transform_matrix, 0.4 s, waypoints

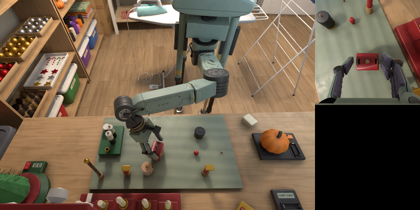R 780 -135 955, 6 42 -90, 99 -14 0, 74. Camera 1089 -25 1651, -59 -18 -78, -23 97 -4
matrix: 0.124 0.990 0.060 0.780 0.895 -0.138 0.423 -0.135 0.428 0.001 -0.904 0.955; gripper: 0.074

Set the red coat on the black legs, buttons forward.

matrix: 0.124 0.991 0.060 0.780 0.896 -0.137 0.422 -0.135 0.426 0.001 -0.905 0.936
